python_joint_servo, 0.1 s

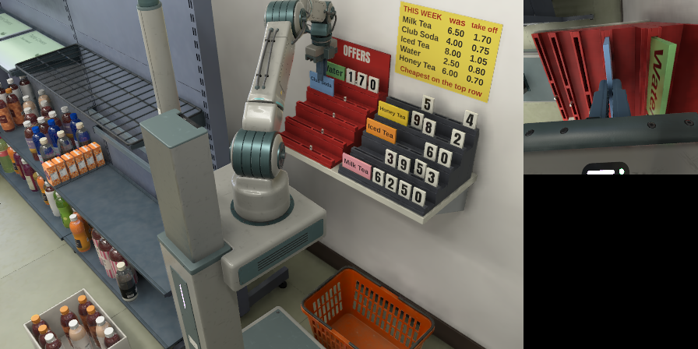R joints -37 50 -7 62 5 68 -64, 606 361 200, 0 0 -100, 100 8 0, 5. Torso joints 576. Base. Camera -550 -885 1016, 46 67 -58, 79 -61 -7
arm.servo_j([-0.644, 0.878, -0.117, 1.084, 0.092, 1.184, -1.113])
arm.gripper.move(0.005)
torso.move(0.576)
base.move(0.000, 0.000, 0.000)

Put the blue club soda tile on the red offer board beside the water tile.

arm.servo_j([-0.643, 0.888, -0.114, 1.103, 0.091, 1.154, -1.114])
arm.gripper.move(0.000)
